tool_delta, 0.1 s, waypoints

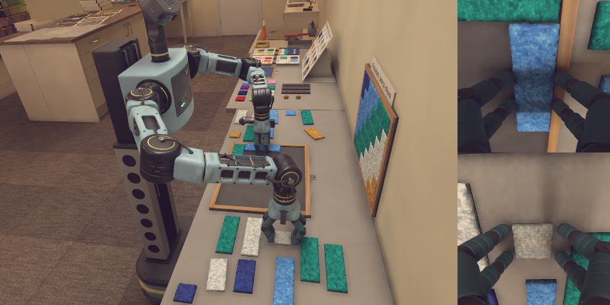R 106 694 649, 0 100 0, 98 0 -20, 51, tips 19 -34 131, 19 34 131, -19 34 131, -19 -33 131. L 91 687 1128, 1 100 8, 19 -8 98, 43, tips 19 30 131, 19 -30 131, -19 -30 131, -19 30 131. Base. Camera 711, -4 53 85, 100 7 0

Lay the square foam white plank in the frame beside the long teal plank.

R500500503500500500499t500502500i500498500m500498500r500502500 L502500500501500500486t500496499i500506499m500506499r500494499 B500500500
